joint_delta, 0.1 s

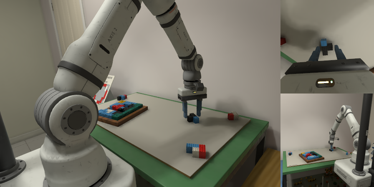R joints 0 34 107 0 39 -56, 576 0 42, 0 0 -100, -83 56 1, 50. Torso joints 553. Base. Camera -61 -403 363, 63 73 -27, 74 -67 -8

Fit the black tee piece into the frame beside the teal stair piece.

R500501499500500500481 B500500500
